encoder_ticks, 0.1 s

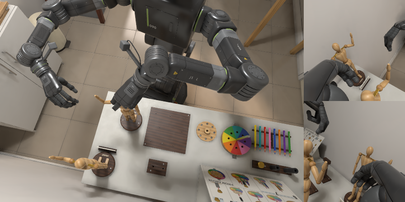R joints 73 54 -58 85 121 -57 -19, 536 -184 313, -6 57 -82, 68 62 38, 50, tips 15 14 125, 21 79 126, 4 80 125, -12 80 122, -27 82 109. L joints 110 34 -81 102 86 -74 62, 475 27 399, -7 -25 -97, -97 26 0, 44, tips 15 -17 124, 23 -76 125, 7 -77 125, -10 -40 66, -22 -39 59. Torso joints 320. Base. Camera 645 222 1033, -30 -14 -94, -43 90 0
2883,2665,1391,3020,3430,1401,1828,50,15,14,125,21,79,126,4,80,125,-12,80,122,-27,82,109,3303,2430,1132,3206,3028,1201,2759,44,15,-17,124,23,-76,125,7,-77,125,-10,-40,66,-22,-39,59,320,0,0,2048

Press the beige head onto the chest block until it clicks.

2879,2665,1391,3019,3430,1403,1824,50,15,14,125,21,79,126,4,80,126,-12,80,122,-27,82,109,3346,2424,1153,3147,3082,1163,2708,44,15,-18,124,23,-76,125,6,-77,125,-10,-40,66,-22,-39,59,323,0,0,2048
